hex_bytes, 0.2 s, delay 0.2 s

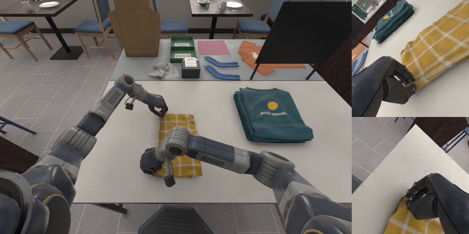R -83 601 193, 11 99 -1, -99 11 0, 0, tips 14 48 121, 22 59 126, 4 52 123, -12 53 122, -28 54 109. L -84 602 484, 11 99 0, -99 11 0, 0, tips 17 -45 121, 20 -59 125, 4 -58 125, -12 -54 122, -28 -56 109. Base. Head 5 52. Camera 1430, 0 79 61, 100 0 0

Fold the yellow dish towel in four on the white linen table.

800800800800800800FF78017E880D800800800800800800800800800800800800800800800800800800FFF800800800800800800800800800800800800800800800800800800800800
